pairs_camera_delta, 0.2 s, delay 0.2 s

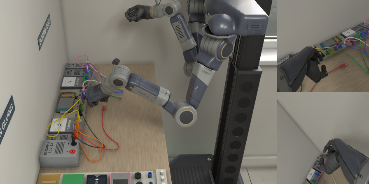R -63 -356 1755, -88 47 4, -24 -53 81, 10, tips 18 29 107, 18 65 108, 7 43 74, -10 40 66, -21 39 59. L -174 42 1563, 3 57 82, 100 2 -6, 6, tips 17 -31 106, 18 -62 108, 6 -43 74, -10 -40 66, -22 -39 60. Base. Camera 999, 1 -84 -55

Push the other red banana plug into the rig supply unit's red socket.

R: position x=+0 y=+0 z=+0 thumb thumb_x=+0 thumb_y=+0 thumb_z=+0 index index_x=+0 index_y=+0 index_z=+0 middle middle_x=+0 middle_y=+0 middle_z=+0 little little_x=+0 little_y=+0 little_z=-1 | L: position x=+10 y=+20 z=+46 rotation rx=+12.0 ry=-0.7 rz=-1.2 grip=+1 thumb thumb_x=+0 thumb_y=+0 thumb_z=+0 index index_x=+0 index_y=+0 index_z=+0 middle middle_x=+0 middle_y=+0 middle_z=+0 ring ring_x=+0 ring_y=+0 ring_z=+0 little little_x=+0 little_y=+0 little_z=+0 | base forward=+0 left=+0 turn_left=+0.0
